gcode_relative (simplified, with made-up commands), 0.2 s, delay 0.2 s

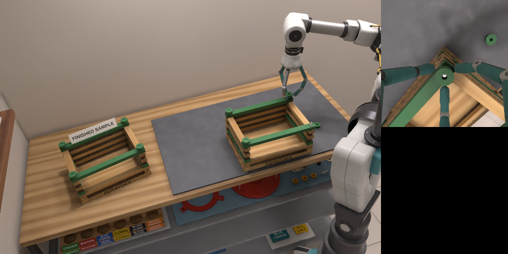R 450 -334 177, 0 0 -100, -92 39 0, 35, tips 0 -24 199, 21 12 199, -21 12 199. Base. Camera -151 800 1144, 55 -50 -66, -74 -67 -11

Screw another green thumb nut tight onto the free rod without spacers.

G91 G1 X-0.2 Y0.7 Z0.7 A0.0 B0.1 C23.8 S35.2
